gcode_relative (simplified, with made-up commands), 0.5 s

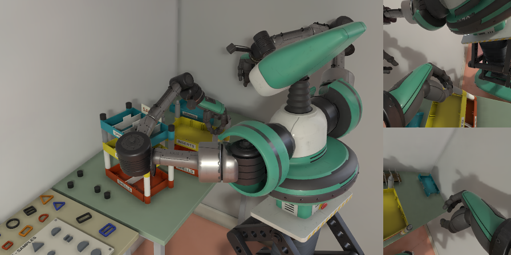R 377 -169 349, 7 -4 -100, 79 -60 8, 24, tips 15 27 124, 24 67 125, 6 66 125, -10 40 66, -21 39 59. L 342 11 225, -3 -10 -100, 61 79 -9, 4, tips 15 -37 124, 23 -55 125, 6 -56 124, -10 -43 56, -22 -42 51. Base. Camera -424 910 978, 59 -60 -53, -70 -72 3

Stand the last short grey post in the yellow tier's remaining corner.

T1 G91 G1 X0.0 Y0.0 Z0.0 A0.0 B0.0 C0.0 S23.8
T2 G91 G1 X0.6 Y-0.8 Z-6.8 A0.0 B0.0 C0.0 S0.0
T2 M100 (thumb) 0.7 -1.5 -0.4
